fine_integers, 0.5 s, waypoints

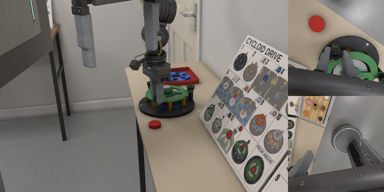R 395 -203 378, 0 0 -100, -66 -76 0, 110. L 394 339 69, 0 0 -100, -53 85 0, 26. Base. Camera 491 -701 511, -12 91 -38, 99 11 -5
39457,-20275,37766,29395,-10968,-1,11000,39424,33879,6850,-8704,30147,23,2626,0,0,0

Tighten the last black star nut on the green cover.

39466,-20323,37757,29399,-10969,-2,11000,39384,33802,6834,-8811,30118,23,3906,-3,2,-4
